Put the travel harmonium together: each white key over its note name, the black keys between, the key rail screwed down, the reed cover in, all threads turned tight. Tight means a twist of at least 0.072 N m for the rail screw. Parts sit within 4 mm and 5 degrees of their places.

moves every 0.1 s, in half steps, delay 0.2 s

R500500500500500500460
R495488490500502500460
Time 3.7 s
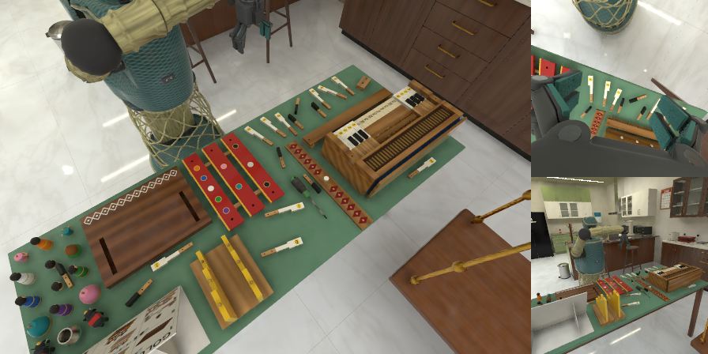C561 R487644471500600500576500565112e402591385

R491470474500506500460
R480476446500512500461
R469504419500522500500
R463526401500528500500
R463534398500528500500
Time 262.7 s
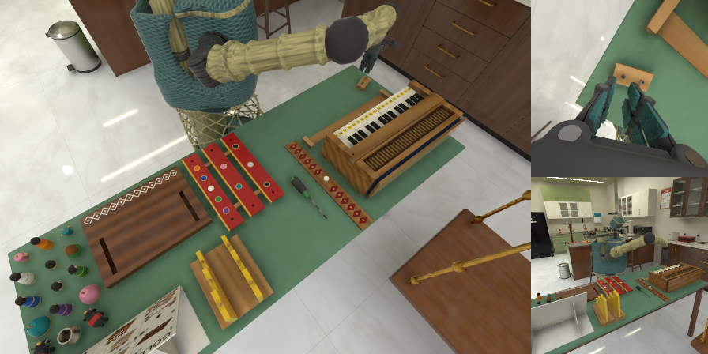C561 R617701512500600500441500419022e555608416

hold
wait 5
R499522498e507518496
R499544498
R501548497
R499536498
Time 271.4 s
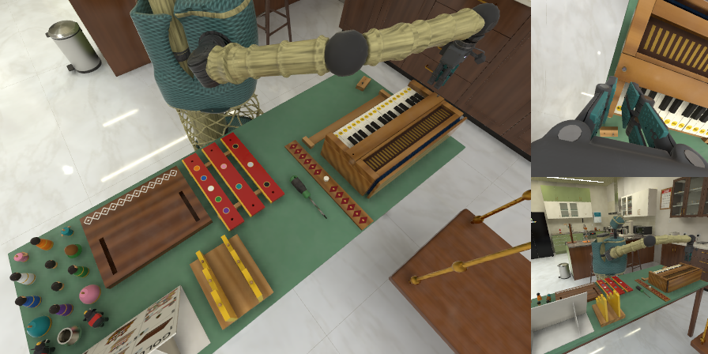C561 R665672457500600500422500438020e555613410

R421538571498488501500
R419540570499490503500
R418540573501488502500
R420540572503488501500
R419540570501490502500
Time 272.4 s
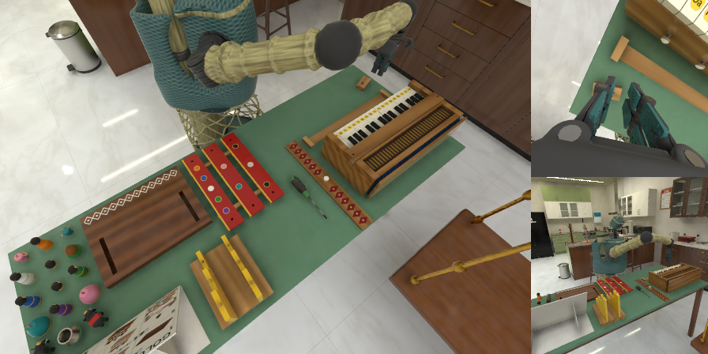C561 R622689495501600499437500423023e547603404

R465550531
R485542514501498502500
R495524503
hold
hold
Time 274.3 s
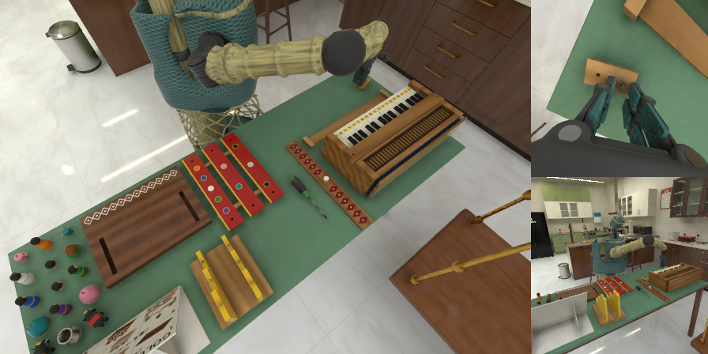C561 R611711504500600500441500419023e552611407

hold
hold
hold
hold
hold
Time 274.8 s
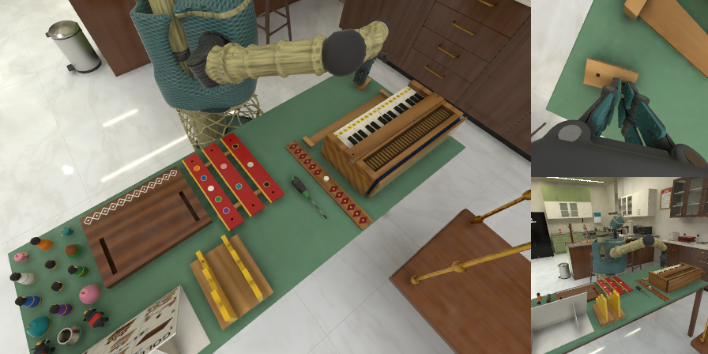C561 R611712504500600500441500419008e552611407

R496472493
R492444479
R484438449500504500500
R474448422500506500500
R471458405500508500500e437486419
R468464400501508502500
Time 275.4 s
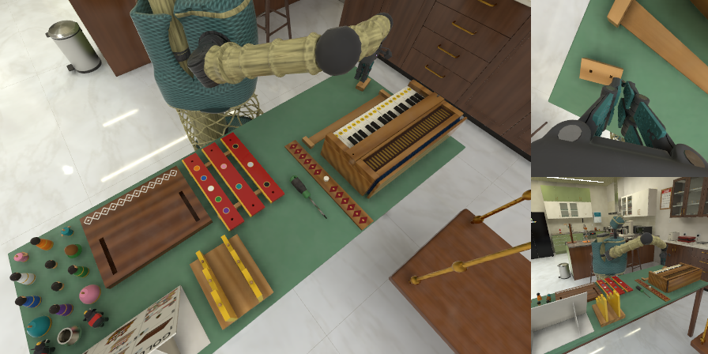C561 R609701496500600500440500420008e547606402

R468468400499508503500
R469470401498506501500
R469470401498506501500
R468468400498508501500
R470468399498508501500e423506433
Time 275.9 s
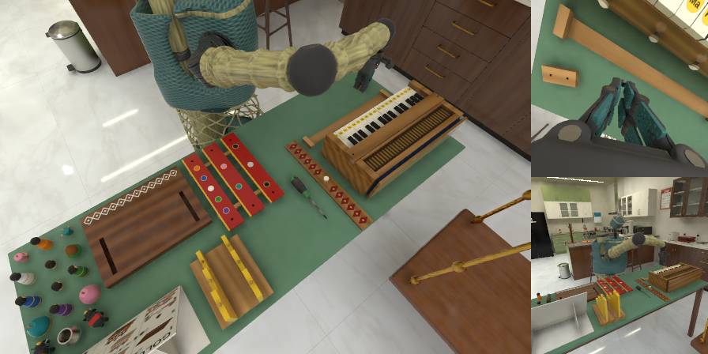C561 R600692468501600500434501424008e528603380

R468470400498508501500
R469468401499508503500
R469468401499506503500
R468468400498506501500
R470470399498508501500e421522450
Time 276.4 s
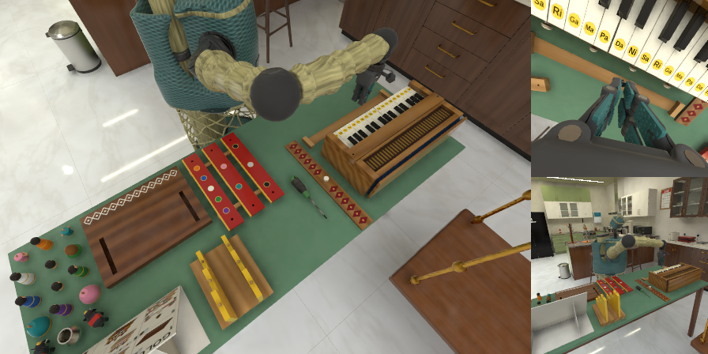C561 R592683441500600501429501430008e506605362

R470468399498508501500e425526455
R471468400498508501500e426524461
R469468401498508501500
R468470400498506501500
R470470399498506501500
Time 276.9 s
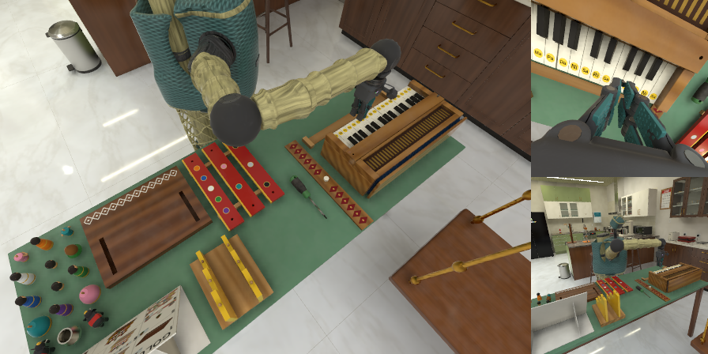C561 R583674413501600501424501435008e484611349

R471472400498508501500
R471490409498508501500
R475510423497506502500
R487528454
R497534483498502501500e493520493
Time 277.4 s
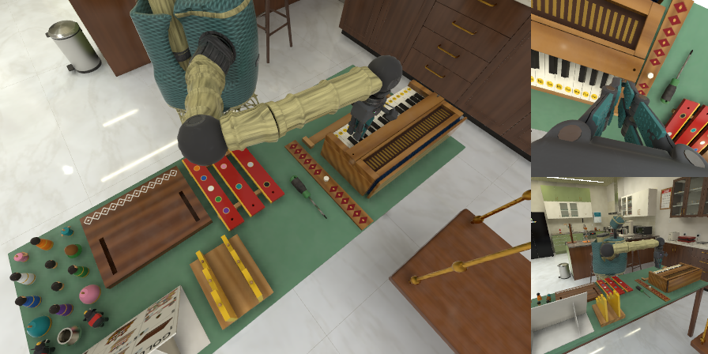C561 R575669387501600501420501440008e465619341

R500522500e500514496
hold
hold
hold
hold
hold
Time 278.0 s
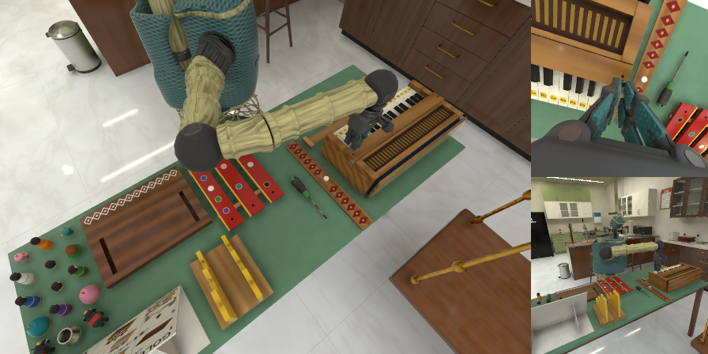C561 R574674383500600500419500441008e462623339

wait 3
R501502502
R501508502
R500510500
R498510501
R498510501
R501510502
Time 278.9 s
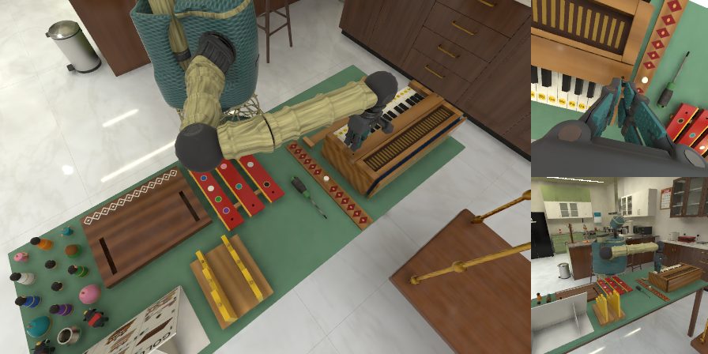C561 R574676383500600500419500441008e462624339

R501508502
R499508503
R498510501
R500510500
R501510502
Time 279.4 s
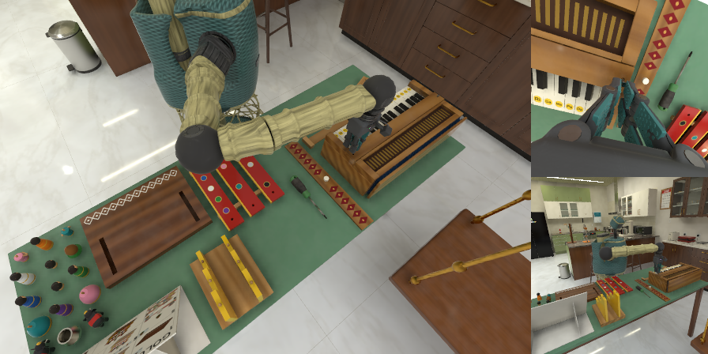C561 R574679383500600500419500441008e462624338

R499510503
R498510501
R500510500
hold
R499502503
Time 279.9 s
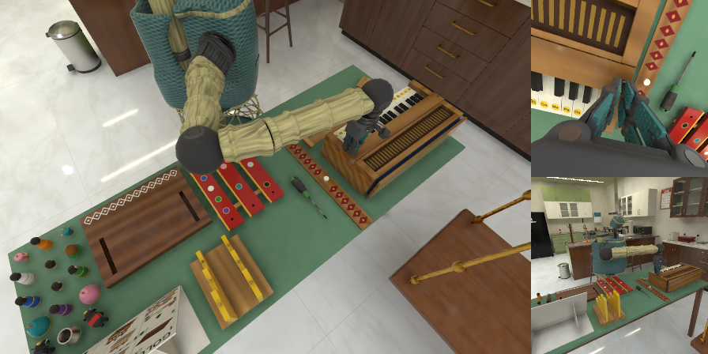C561 R574682383500600500419500441008e462625338

R499500503
hold
hold
hold
hold
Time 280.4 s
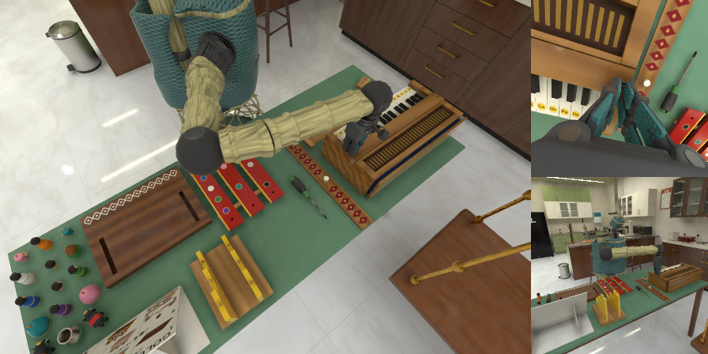C561 R574683383500600500419500441008e462626338

hold
hold
R499496503500500500512
hold
hold
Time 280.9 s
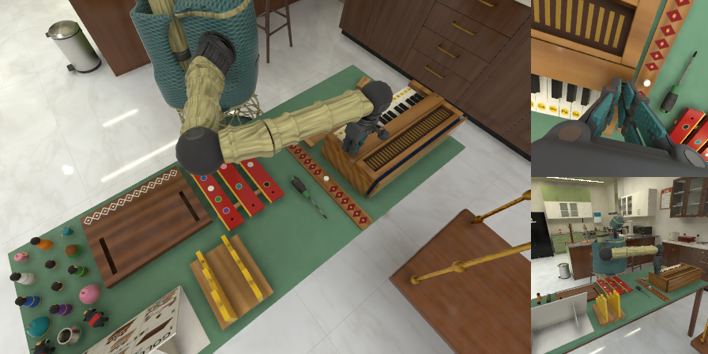C561 R574683383500600500419500441008e462626338

hold
hold
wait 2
R491480496
R476464489
R449472475
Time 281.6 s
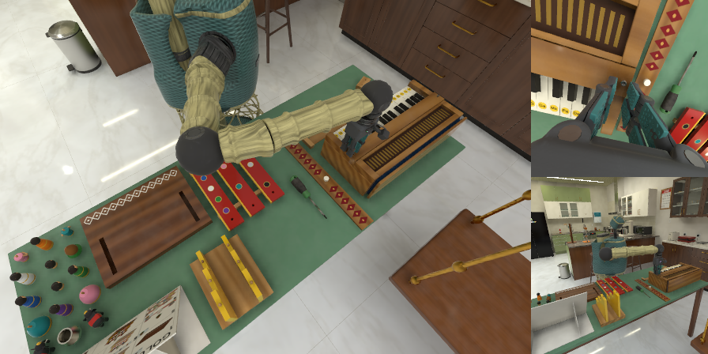C561 R574683383500600500419500441020e462626338

R427494463500500500526
R416512456
R414520457
R415522459
R417524458
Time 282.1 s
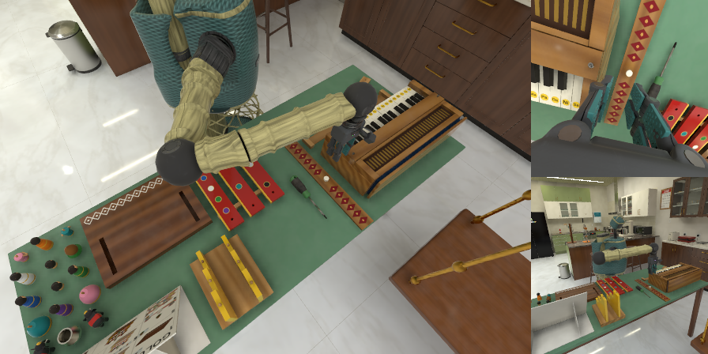C561 R559679375501600500419501441043e446635335

R421536460
R428548465
R450560477
R474564488
R490554495
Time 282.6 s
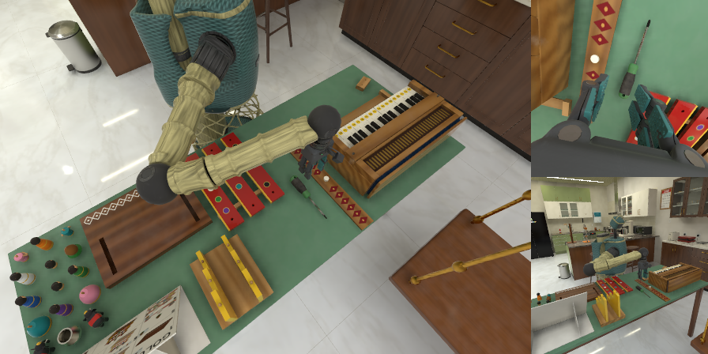C561 R537688363501600500419501441046e424661334

R496538500
R499518503
hold
hold
hold
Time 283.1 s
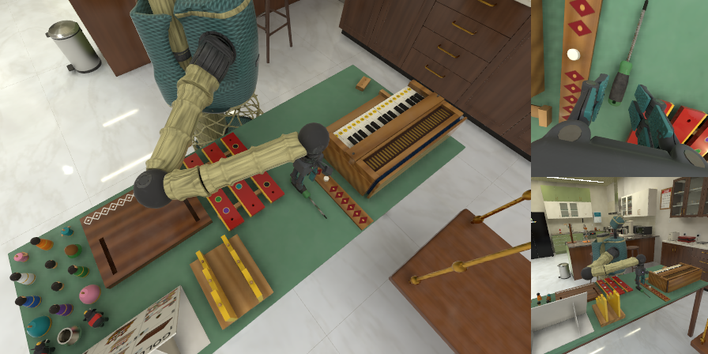C561 R533700361500600500419500441046e419669335

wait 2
R497520502
R495544503
R497556502500502500500
R498554501
R498542501
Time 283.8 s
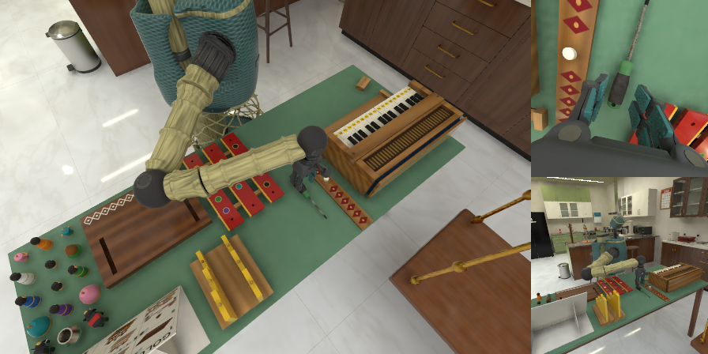C561 R533705362500600500419500441046e417670335

R497530502
R499516503
hold
hold
R500498500500500500476
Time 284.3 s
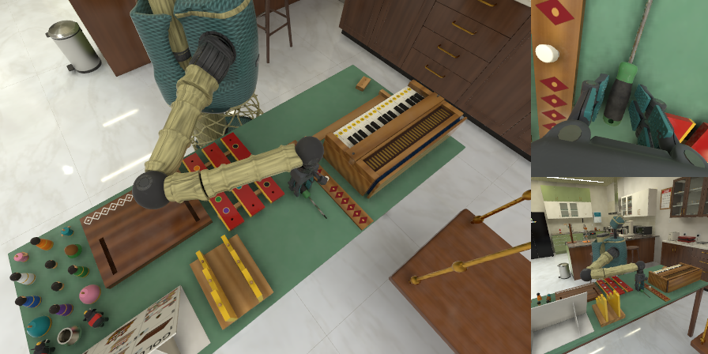C561 R533716362500600500419500442046e416673336

R500498500
hold
hold
hold
hold
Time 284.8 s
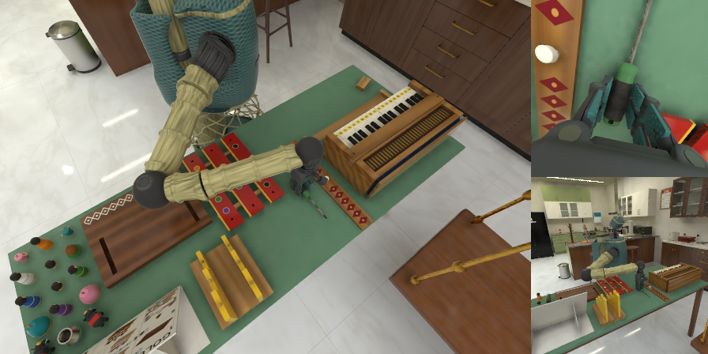C561 R533716362500600500419500442032e416673336

R501468502
R501436502
R501410502
R502398503
R516394511
R534402521
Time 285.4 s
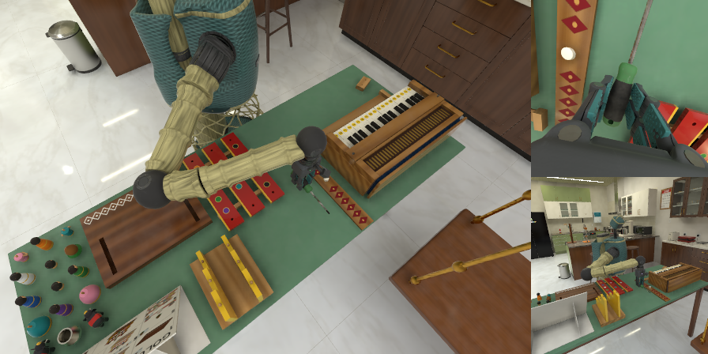C561 R533701362500600500419500442032e417671335

R558426537
R576450549
R587468556
R591478559
R591482559e591416514
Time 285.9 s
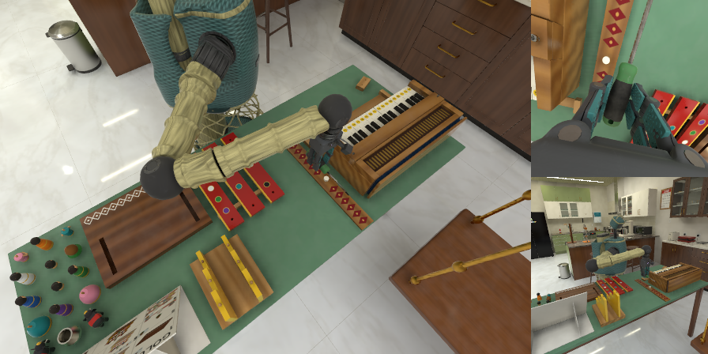C561 R547681370499600500419499442032e432649333

R590484557
R591484559
R591482559
R591484559
R591484559
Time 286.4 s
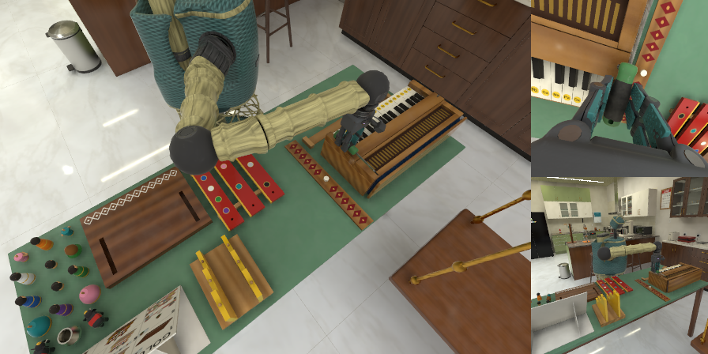C561 R571676386499600500419499442032e459625338

R593484558
R593482558499498498500e593464543
R590484557
R590486557
R593488558
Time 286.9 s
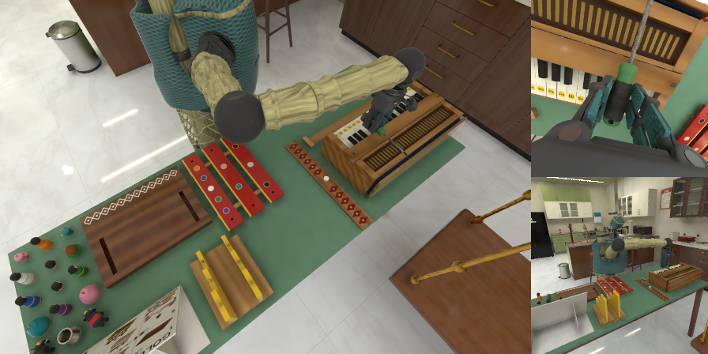C561 R597671403499600500419499441032e486610350

R590494557
R574520546
R553542533
R528548515
R510542505
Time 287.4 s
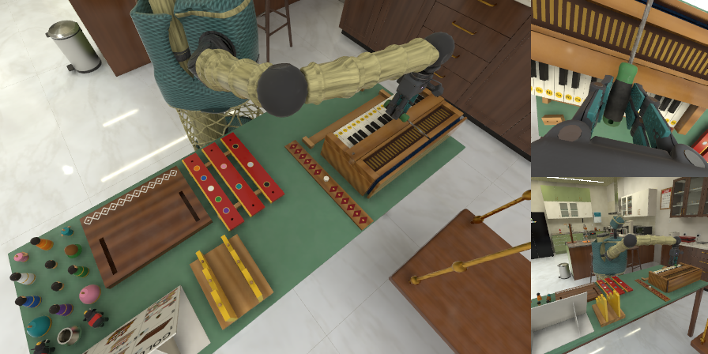C561 R619673417498600500419499441032e510604364

R500524500
hold
R499500498499500498500
hold
hold
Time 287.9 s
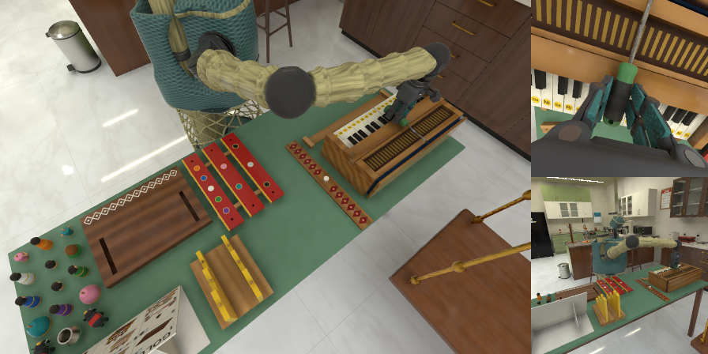C561 R621680418499600500419500441032e514607366

hold
R499502503
R499506503
R500510500
R500510500
R500508500
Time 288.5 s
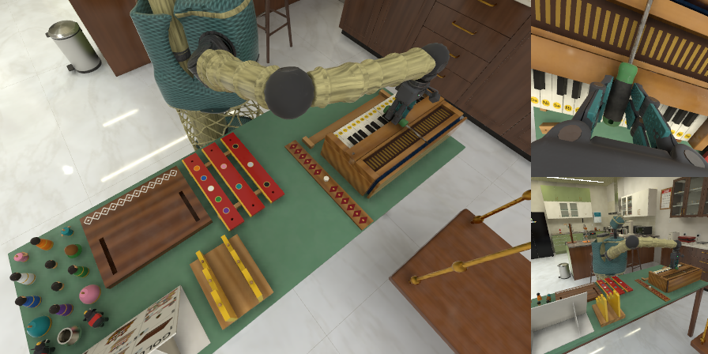C561 R621681418500600500419500441032e514607366

R500498500
hold
hold
R499498503
hold
hold
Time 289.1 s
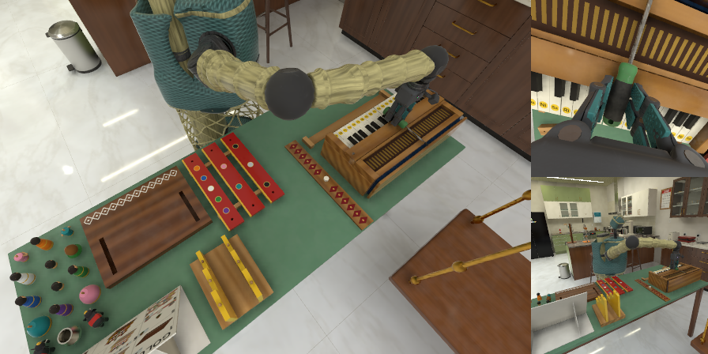C561 R621682418500600500419500441032e514608365

R500500500500500500520
hold
hold
hold
hold
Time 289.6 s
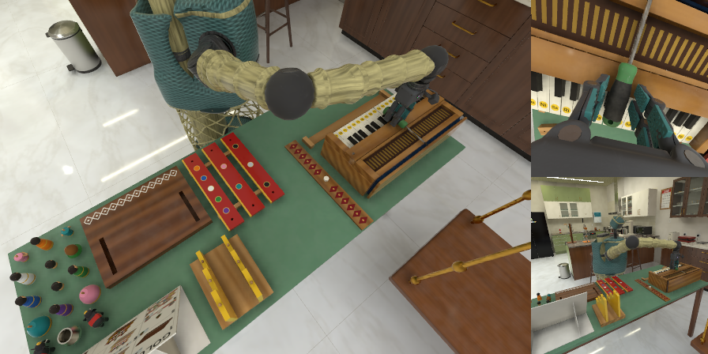C561 R621682418500600500419500441052e514608365

hold
R499498503487500491500
R499496506477500482500
R495494508472500478500
R497494507470500479500
R498496504470500479500
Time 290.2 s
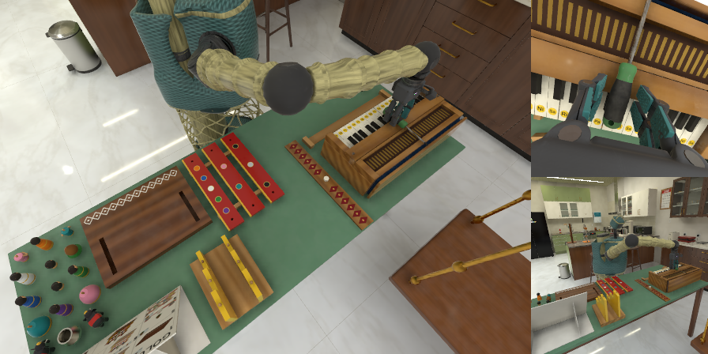C561 R621682418509599489419500441052e513604367

R499498506470500479500
R496498505470500479500
R496498505470500479500
R498498504470500479500
R498500504471500480500
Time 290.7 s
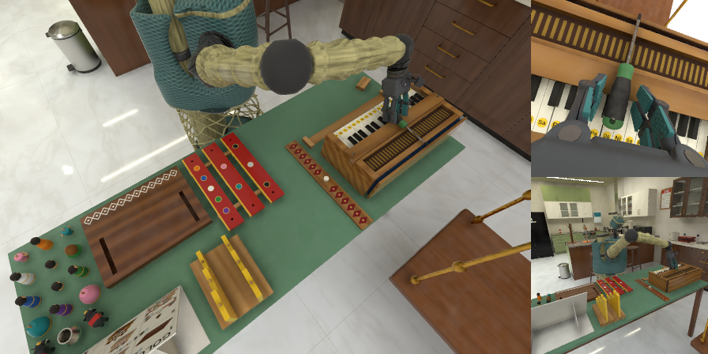C561 R620681419528588462419500441052e512595372

R497500507471500480500
R496502505470500479500
R496502505468500480500
R497502507470500479500
R497502507470500479500
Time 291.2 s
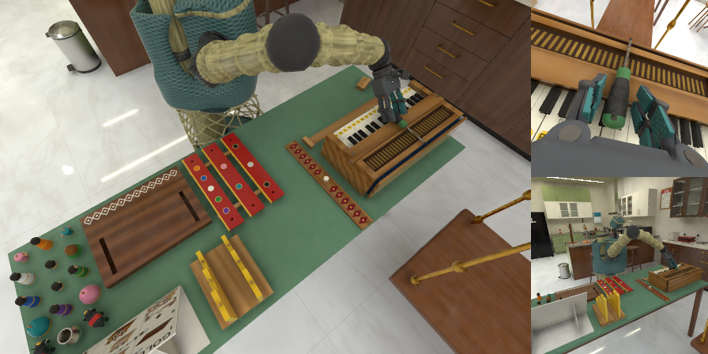C561 R620681420544567440419500441052e515587381

R496502505470500479500
R496504505471500480500
R496504505471502480500
R497504507470502479500
R497506507470500479500
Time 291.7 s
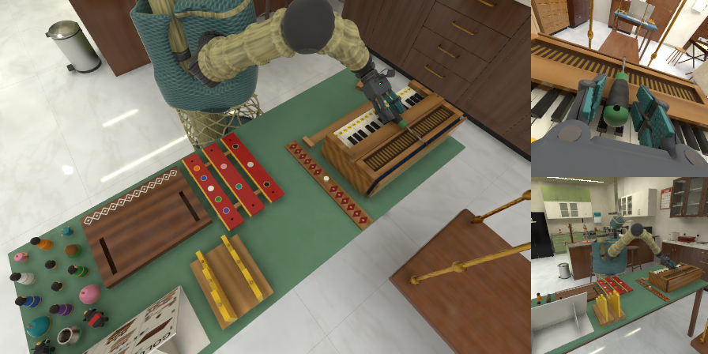C561 R619682422555539426419500441052e524584393

R496506505470500479500
R496504505471500480500
R496504505481500488500
hold
hold
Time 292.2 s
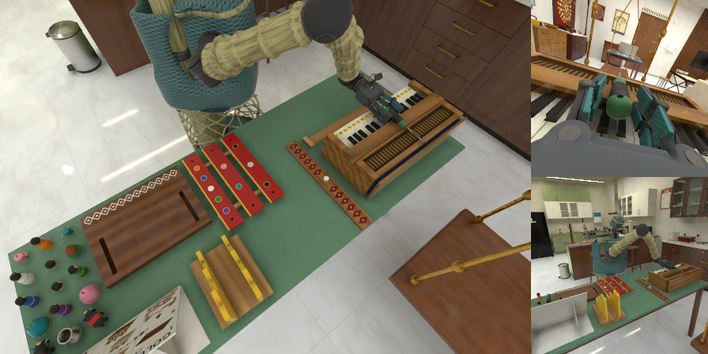C561 R618684423559507420420500441052e537586407

R500500500500502500460
R501500502500500500460
R501500502500500500460
R500498500500500500462
hold
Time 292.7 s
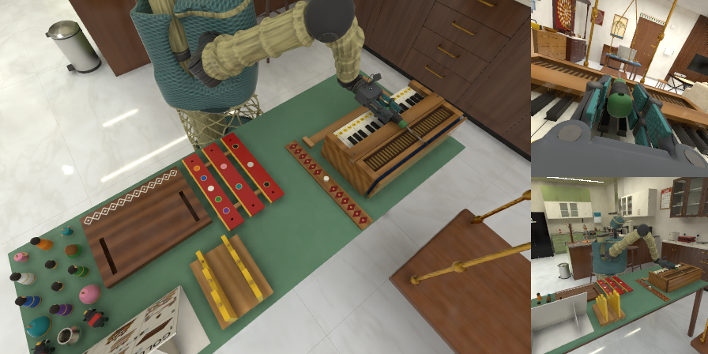C561 R618684423559505419419500441031e538587409

R500500500
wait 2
R492474495503496501500
R483448487505488504500
R462436470510474508500
R445440454512462511500
